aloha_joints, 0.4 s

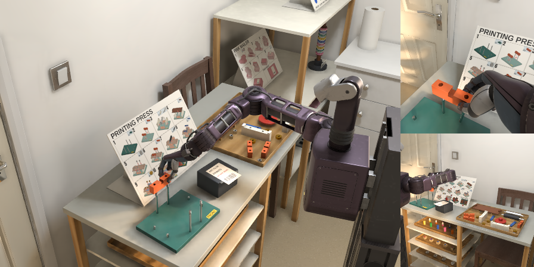R joints 95 28 -104 97 49 -57 115, 601 -3 143, 15 45 -88, 94 -34 -1, 15, tips 13 25 104, 19 53 105, 5 53 105, -9 36 47, -18 35 43. Torso joints 579. Base. Camera 111 1154 1153, 25 -80 -55, -95 -30 0
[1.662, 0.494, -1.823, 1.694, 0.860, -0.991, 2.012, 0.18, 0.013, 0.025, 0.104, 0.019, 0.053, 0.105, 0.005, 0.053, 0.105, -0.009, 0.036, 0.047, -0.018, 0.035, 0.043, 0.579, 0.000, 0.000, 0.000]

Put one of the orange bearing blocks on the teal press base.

[1.658, 0.505, -1.833, 1.702, 0.844, -0.990, 1.997, 0.01, 0.014, 0.042, 0.098, 0.018, 0.042, 0.101, 0.004, 0.045, 0.102, -0.009, 0.036, 0.047, -0.018, 0.035, 0.043, 0.579, 0.000, 0.000, 0.000]
